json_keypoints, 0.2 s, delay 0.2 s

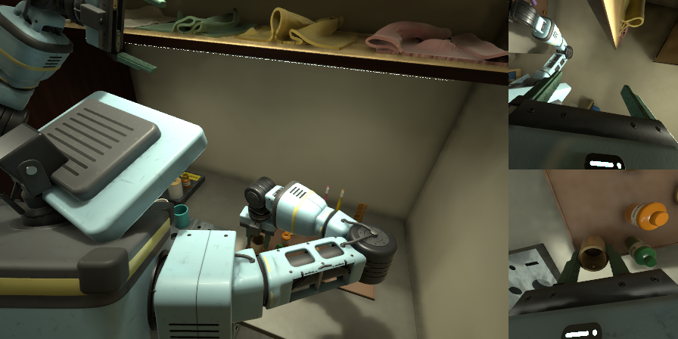R 376 -352 49, 0 0 -100, -37 -93 0, 47. L 355 -130 647, -22 -92 -32, -4 -31 95, 110. Base. Camera -203 -317 734, 82 -2 -57, 0 -100 3
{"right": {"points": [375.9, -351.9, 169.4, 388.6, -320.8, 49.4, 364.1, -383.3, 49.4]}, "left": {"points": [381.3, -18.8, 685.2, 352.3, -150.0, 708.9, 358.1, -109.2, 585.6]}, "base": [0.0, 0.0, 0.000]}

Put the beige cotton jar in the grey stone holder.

{"right": {"points": [374.4, -325.9, 210.8, 385.9, -298.1, 90.8, 363.9, -354.1, 90.8]}, "left": {"points": [381.3, -18.5, 685.2, 352.3, -149.8, 708.8, 358.1, -108.9, 585.6]}, "base": [-0.1, 0.2, 0.000]}
